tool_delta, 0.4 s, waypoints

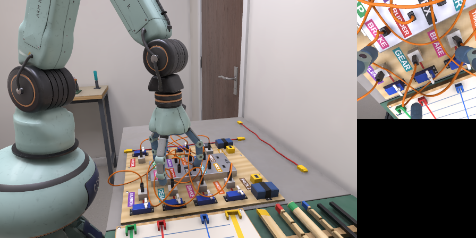R -26 281 503, 0 100 0, 67 -1 -74, 107, tips 0 -61 147, 53 30 147, -53 31 147. Base. Camera 367, -1 31 95, 100 4 0

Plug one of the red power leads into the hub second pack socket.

R500502367500500500501t500499499i500500500m499500500 B500500500
